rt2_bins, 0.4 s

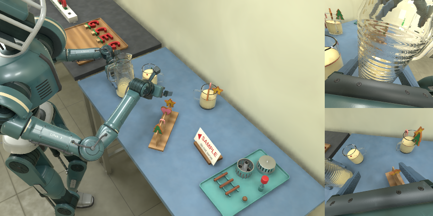R 533 158 171, 31 68 -66, 92 -40 1, 110. L 356 292 76, 55 -78 -29, -81 -58 0, 97. Base. Camera 626 -911 1176, -5 69 -72, 100 7 0

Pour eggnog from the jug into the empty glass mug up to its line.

0 128 128 128 128 128 128 0 128 128 122 128 128 128 54 128 128 128
